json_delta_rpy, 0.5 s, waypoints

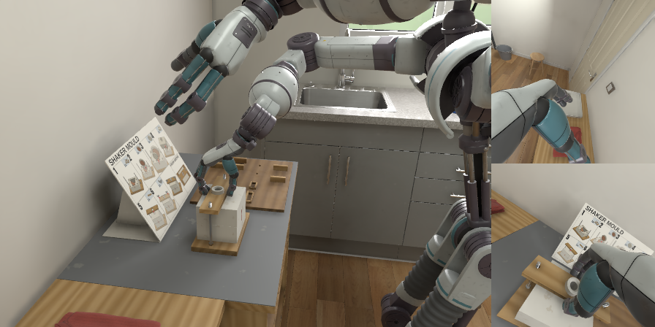R 664 8 156, 1 1 -100, 100 2 1, 54, tips 21 20 153, 30 94 155, 6 95 155. L 600 499 606, 78 -4 -63, 19 -94 30, 119, tips 21 14 152, 30 -130 154, 6 -130 154. Base. Camera 345 1180 787, 18 -90 -41, -98 -20 1

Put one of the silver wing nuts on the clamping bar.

{"right": {"position": {"x": -0.4, "y": 0.3, "z": 50.0}, "grip": 0.67, "thumb": {"thumb_x": -0.3, "thumb_y": -12.8, "thumb_z": 0.0}, "index": {"index_x": 0.0, "index_y": 14.5, "index_z": -0.5}, "middle": {"middle_x": 0.0, "middle_y": 14.2, "middle_z": -0.4}}, "left": {"position": {"x": -0.2, "y": 0.0, "z": 0.0}, "thumb": {"thumb_x": 0.0, "thumb_y": -0.1, "thumb_z": 0.0}}, "base": {"forward": 0.1, "left": 0.3, "turn_left": 0.0}}
